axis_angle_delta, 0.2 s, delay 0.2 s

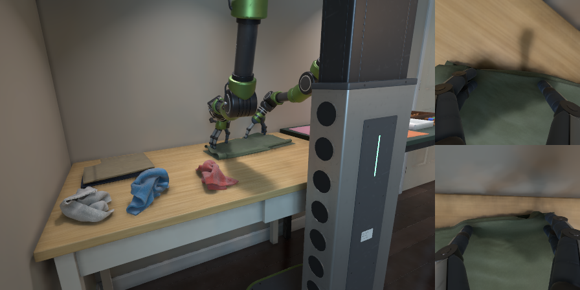R 700 -157 844, 36 1 -93, 13 -99 4, 123, tips 0 -69 146, 12 70 146, -12 70 147. L 612 118 843, 19 11 -98, 49 -87 0, 104, tips 0 62 145, 12 -60 147, -12 -60 146. Base. Camera -583 610 1184, 90 -36 -26, -38 -92 -5

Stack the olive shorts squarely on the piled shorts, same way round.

right position: -0.3 1.7 3.0; rotation: 0.00 0.83 -0.56 0.9; gripper: 10.0; thumb: 0.0 1.1 -0.1; index: 0.0 -1.3 0.0; middle: 0.0 -1.1 -0.1
left position: -2.3 -2.1 3.1; rotation: -0.08 0.34 -0.94 2.8; gripper: 6.6; thumb: 0.0 -2.7 0.0; index: 0.0 2.1 0.1; middle: 0.0 2.1 0.1
base: 0.0 0.0 0.0
